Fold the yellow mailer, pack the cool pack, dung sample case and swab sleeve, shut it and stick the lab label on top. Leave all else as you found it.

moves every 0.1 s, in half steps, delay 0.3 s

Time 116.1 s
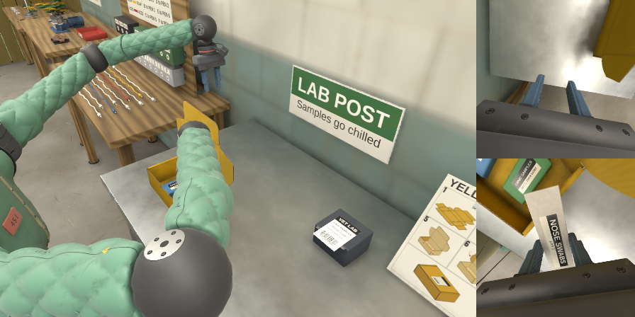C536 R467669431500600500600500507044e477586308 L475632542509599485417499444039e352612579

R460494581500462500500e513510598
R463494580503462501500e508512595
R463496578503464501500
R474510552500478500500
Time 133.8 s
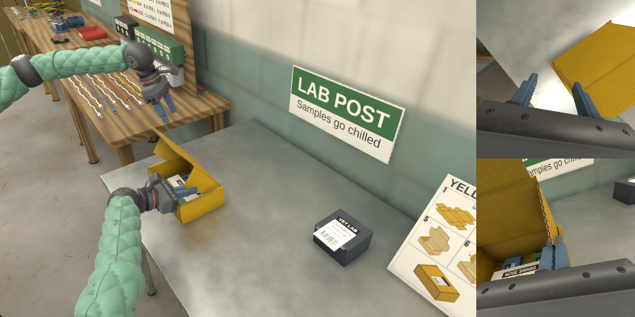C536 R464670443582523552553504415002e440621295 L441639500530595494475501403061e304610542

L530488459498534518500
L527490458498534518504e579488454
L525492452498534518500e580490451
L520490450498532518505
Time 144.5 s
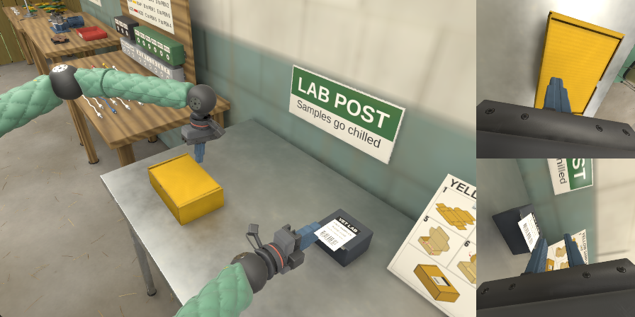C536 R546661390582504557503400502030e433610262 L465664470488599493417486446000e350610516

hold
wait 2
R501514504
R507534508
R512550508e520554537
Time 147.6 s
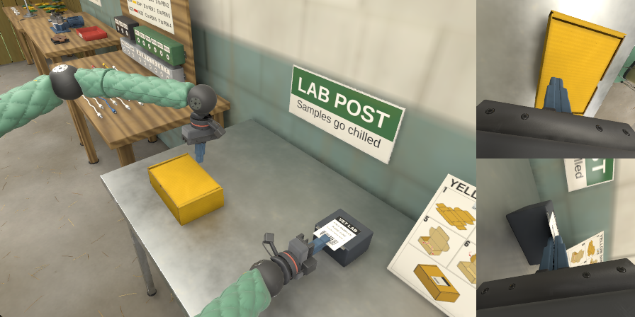C536 R557678398582504557503400502000e438625275 L465664470488599493417486446000e350610516

R411468537497500503500e496468506
R402486551497500503500e501486515
R401494554498500505500e502484523
R400492552496500506500e503478531
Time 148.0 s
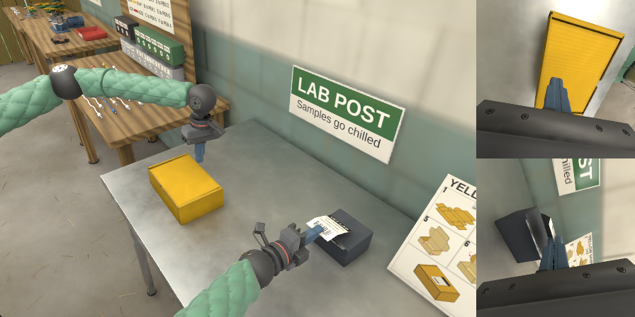C536 R548666397582505557504400502000e435613269 L465664470489599493417486445000e350610516

R398490553496500506500e505494526
R400490552495502504500e508506527
R398494553496502506500e508498538
R398492553498500505500e507488547 L496498501
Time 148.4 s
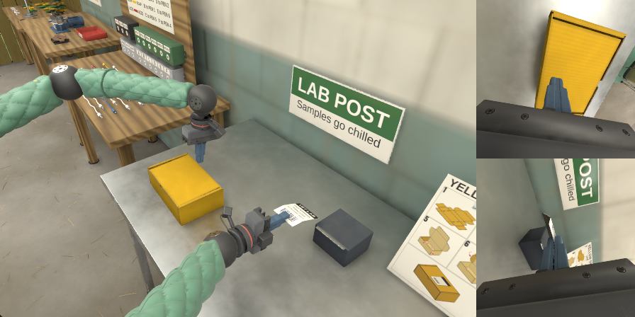C536 R527665408582509557508400505000e434606271 L465664470488599492417486446000e350611515

R400492552497500503500e506484551
R398492553497500503500e506484557
R400492552498500505500e505484560
R400492552496500506500e505484564
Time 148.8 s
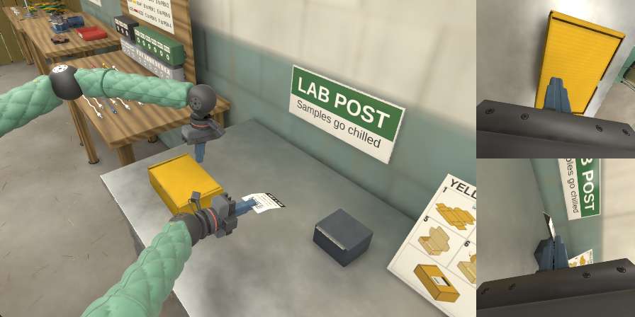C536 R505663419582514556512401507000e435603276 L465664470488599493417486446000e350611516

R400494552496502506500e504486569
R399492550496502506500e502488570
R399494550496500506500e501490572
R399492550498500505500e500490575
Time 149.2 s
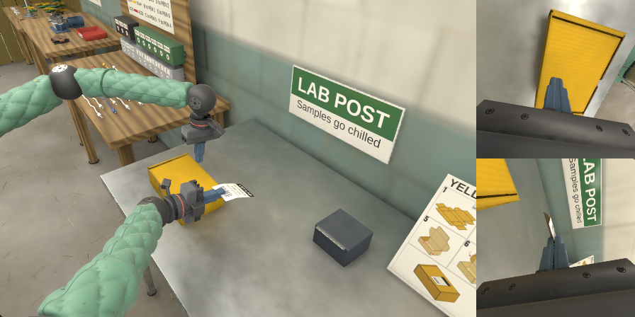C536 R483662431581518555515402510000e435597286 L464664471488599492417486446000e350610516

R402494551497500503500e498492580
R410498557497500503500e497500584
R426502559497502503500e498508586
R451510552499500503500e499516573
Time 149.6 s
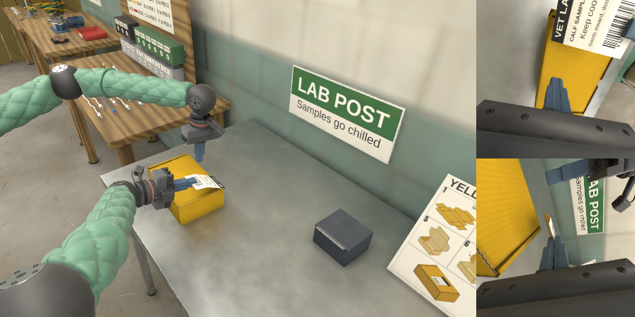C536 R461661442581523554519403513000e434592301 L464664471489599492417486446000e350610516

R477512541e500520553
R495504521
R498498505
hold
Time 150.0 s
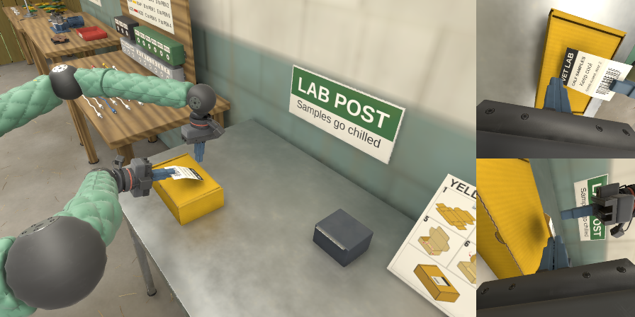C536 R446663455581526553521403515000e433591317 L464664471489599492417486446000e350610516

hold
hold
hold
R500498496
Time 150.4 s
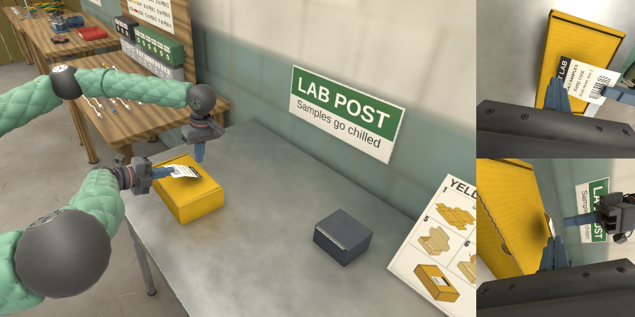C536 R445664458580526553522403514000e433592321 L465664471489599492417486446000e350610516

R502498495 L500496496
L500496494
hold
hold
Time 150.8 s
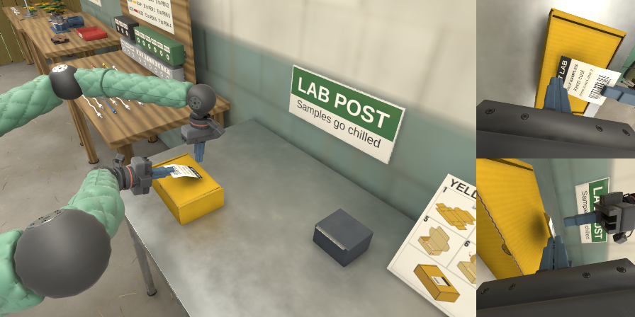C536 R445664458580526554521403514000e433592321 L464664471489599492417486446000e350610516

hold
R499508496 L494508496
R499520496 L491520493
R499532498 L488530492
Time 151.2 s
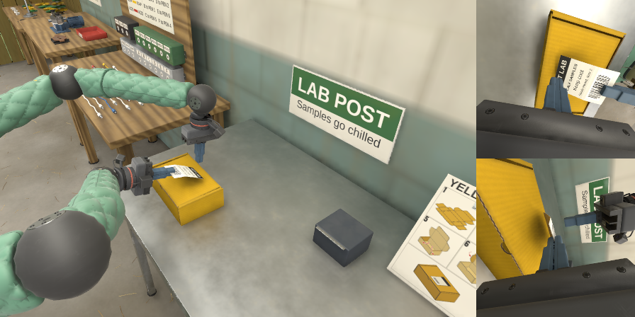C536 R445664458580526554521403514000e433592320 L465664470489599492417486446000e350610515

R497538499e507534519 L488534492
R497532499 L488536492
R497520499500502500500 L488534492
R499510496 L491528493e511516494
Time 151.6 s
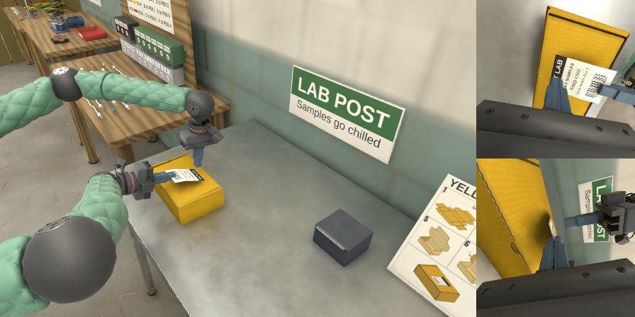C536 R445670458580526554522403514000e434595321 L463670469488599492417486446000e350613516

L494522496e514512491
L499512496e515516490
L499506498
L499506498
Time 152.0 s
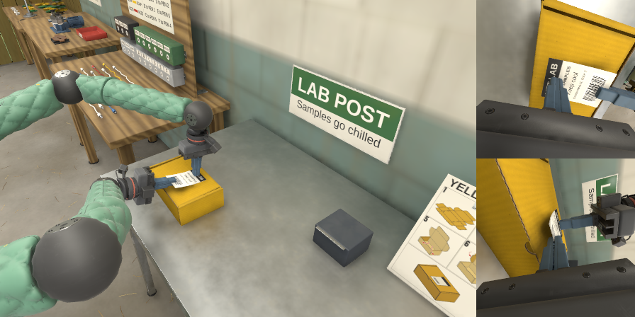C536 R445674458581526553522403514000e435599323 L461677468489599492417486446000e349616518

R499496496500500500512
R499492498
R499488498
hold
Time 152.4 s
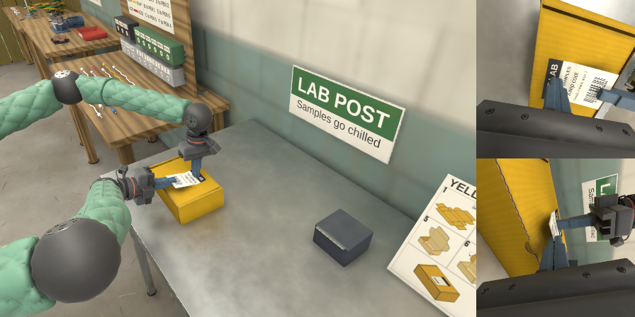C536 R445674458581526553522403514000e435599323 L461678468489599492417486446000e349616518

R496492495
R486492490
R476488481500500500503
R466482472e500492489 L497496497
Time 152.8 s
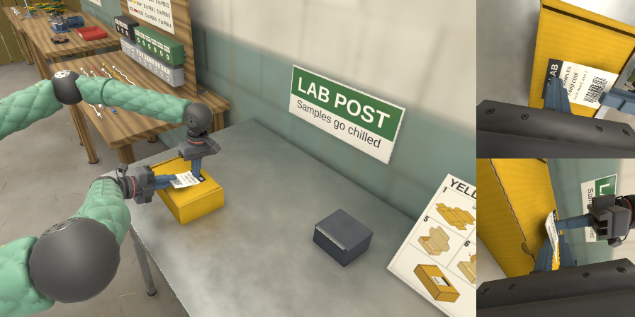C536 R445673458581526553522403514012e435598323 L461678468489599492417486446000e349616518

R456474463500500500521e498484484 L489486493502500499500
R450456446e496476467 L472484481504500494500
R449440431500500500518e494466449 L457488471505500492500
R451430424e492458437 L462498472505500492500
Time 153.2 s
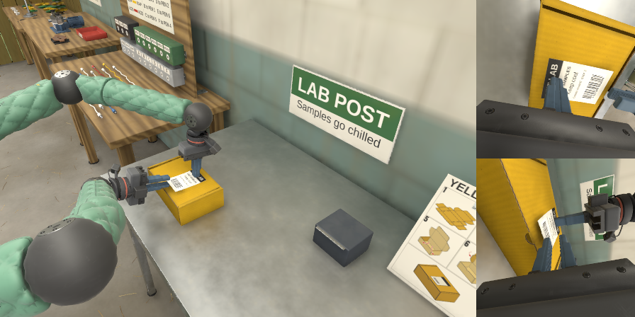C536 R440670453581526553522403514025e434596321 L461678468489599493417486446000e349616518

R455434429502500499508e490462440 L477508483
R463446441e490470450 L491516493
R476464458 L499514498500500500500
R488480479
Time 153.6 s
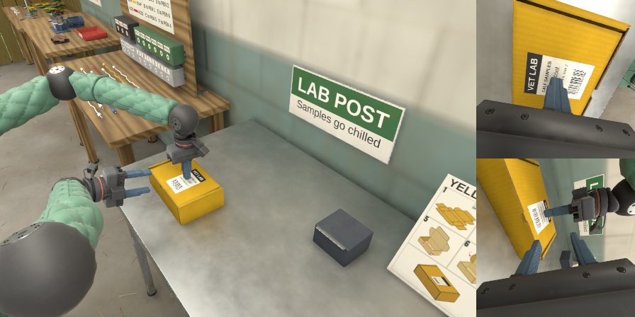C536 R429658439581526553522403514059e433587310 L453677463494600496417493445000e344614522

L499504498
L497494497
L491486493501500497500
L473484480504500494500
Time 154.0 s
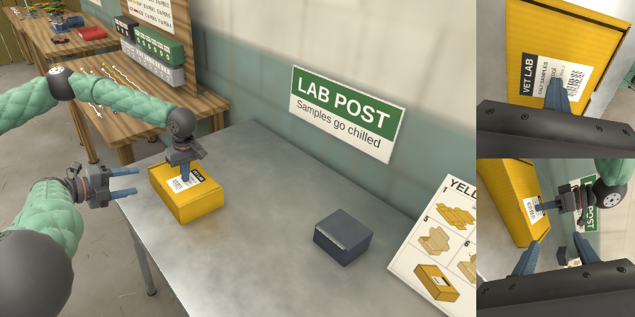C536 R424652432581526553522403514060e431582302 L453678463494600496417493445000e343615522

L457486471505500492500
R497494497500500500500 L463498475504500492500
L477510485502500495500
L490516491502500499500
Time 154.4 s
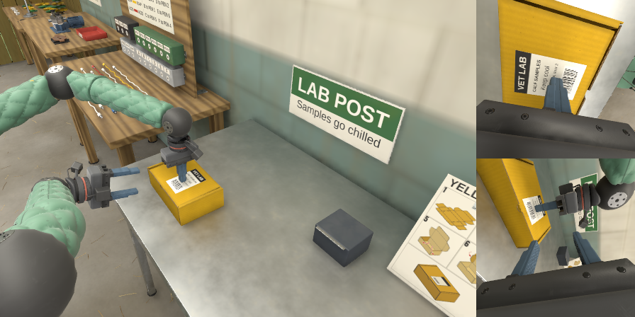C536 R425652432581526553522403514060e430582302 L449677460497600498417497445000e342614523

L499512496
L499504498
L499506498
hold
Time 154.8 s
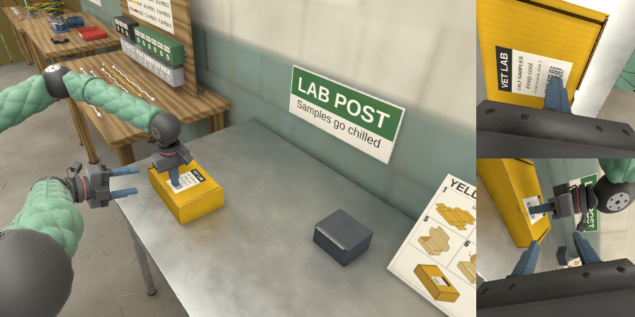C536 R425652432581526553522403514060e430581302 L445679458500600500416500445000e339614525

hold
L499480498e508492493
L496452501500500500514
L482426520
L464416541500500500532
R495496498 L451422559e450480527
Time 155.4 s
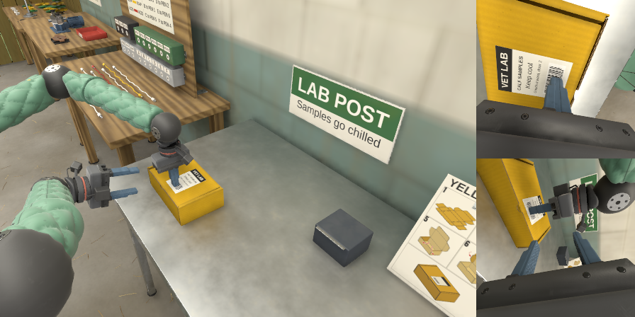C536 R425652432581526553522403514060e430582302 L445678458500600500416500445000e339613525

L447424569500500500519e439480531
L445428571e438484529
L445428571500500500518e439486527
L445430570e441488524
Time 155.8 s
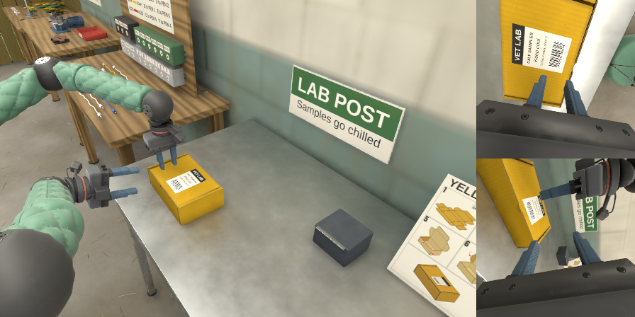C536 R424652432581526553522403514060e430581302 L439662466500600500416500445032e329607530

L447432564501500502510e448494521
L455440557e459494515
L466458540
L482476521
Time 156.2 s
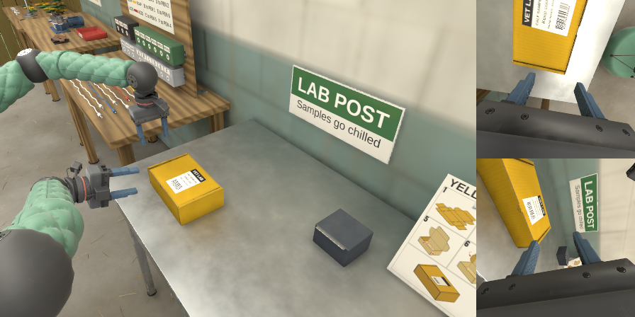C536 R424652432581526553522403514060e430582302 L427647482501600500416500445069e313603537

L495488504
L499496496
hold
hold
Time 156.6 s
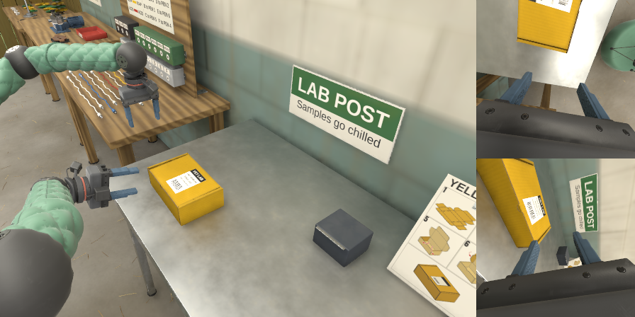C536 R424652432581526553522403514060e431582302 L420638492500600500416500445080e305601540

hold
hold
hold
hold
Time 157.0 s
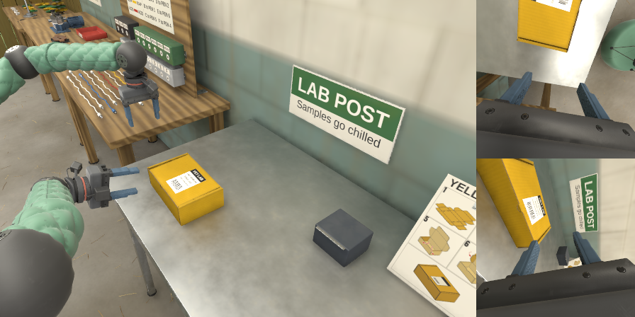C536 R424652432581526553522403514060e430582302 L420638492500600500416500445080e304601540

hold
hold
hold
hold
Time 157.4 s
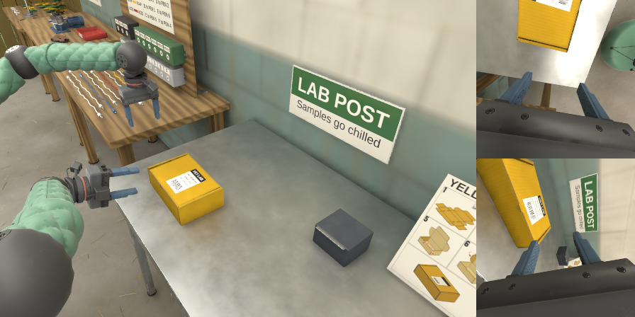C536 R424652432581526553522403514060e430582302 L420638492500600500416500445080e304601540

hold
hold
hold
hold
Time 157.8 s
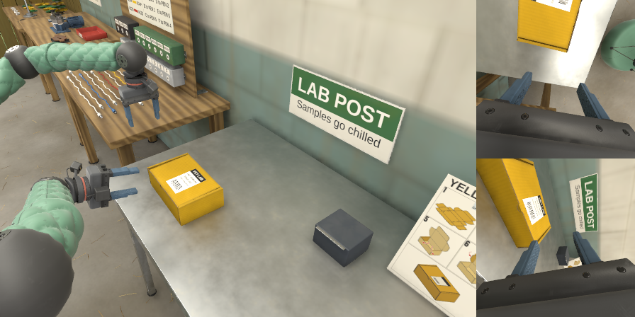C536 R424652432581526553522403514060e430582302 L420638492500600500416500445080e304601540

done
